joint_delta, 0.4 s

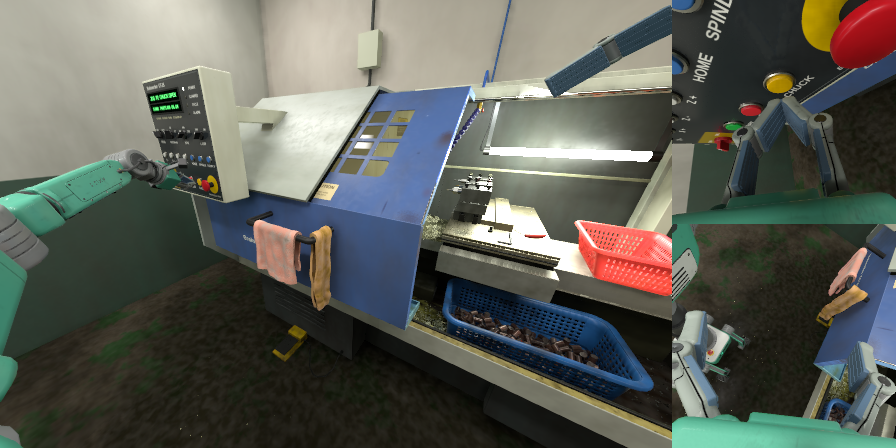R joints 148 25 62 79 1 -74 115, 421 -29 519, -18 74 -65, 95 29 7, 116. L joints 119 79 74 49 101 38 -65, 562 914 307, 85 33 -41, -5 -73 -68, 0. Torso joints 318. Base. Head 30 22. Camera 123 51 479, 80 46 -38, 50 -87 0

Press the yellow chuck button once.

L470460500444546486470500 B500500500
